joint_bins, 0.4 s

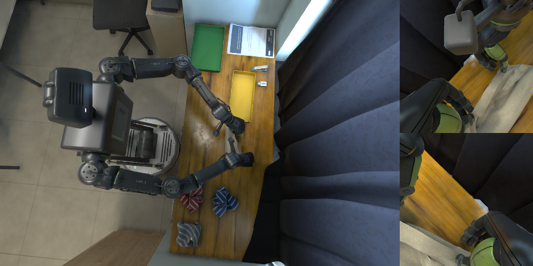R joints 80 11 -97 42 -105 43 -151, 700 -85 788, -3 3 -100, 98 20 -3, 20, tips 15 30 124, 21 65 125, 4 65 126, -13 66 121, -28 68 110. L joints 73 21 -79 72 50 -56 40, 642 47 832, 4 -4 -100, -95 30 -5, 0, tips 16 -42 123, 22 -56 126, 4 -53 124, -13 -49 122, -27 -50 109. Torso joints 355. Base. Camera 467 -190 1922, -2 20 -98, 100 8 0

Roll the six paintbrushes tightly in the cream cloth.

124 125 128 122 128 124 125 55 128 128 128 128 128 128 128 127 128 128 128 128 128 128 128 128 128 128 128 128 128 128 0 128 128 128 128 128 128 128 128 128 128 128 128 128 128 128 128 128 128 128
